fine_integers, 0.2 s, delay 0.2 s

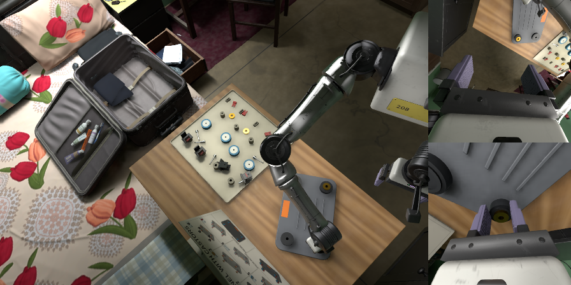R 519 -116 47, 0 0 -100, -86 50 0, 39. L 369 -18 465, 0 0 -100, 0 -100 0, 94. Base. Camera 753 -222 1299, -31 -33 -89, -48 87 -15
51859,-11582,4739,-15640,27208,-26,3863,36856,-1762,46545,31415,2,-7,9400,0,0,0

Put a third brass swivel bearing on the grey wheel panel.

51806,-11636,5186,-15634,27207,-32,4117,36855,-1762,46542,31416,1,-7,9400,-2,7,2
